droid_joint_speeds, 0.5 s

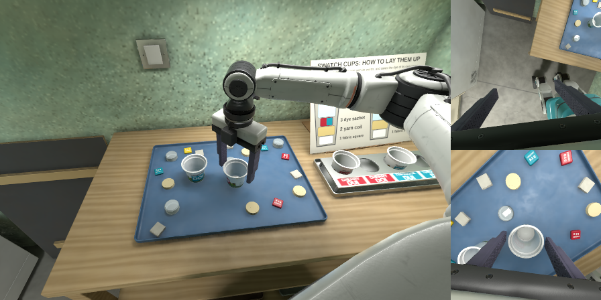R joints 84 50 -86 101 86 -91 119, 467 -246 63, 0 0 -100, -93 -37 0, 87. L joints -9 140 42 93 -36 106 -145, 342 278 426, 0 0 -100, 0 -100 0, 128. Torso joints 379. Base. Head -28 43. Camera 143 -39 494, 65 -34 -68, -47 -88 0

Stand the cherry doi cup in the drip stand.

[0.00, 0.00, 0.00, 0.00, 0.00, 0.00, 0.00, 0.35, 0.00, 0.00, 0.00, 0.00, 0.00, 0.00, 0.00, 0.00, 0.000, 0.000, 0.000, 0.000, 0.00, 0.00]
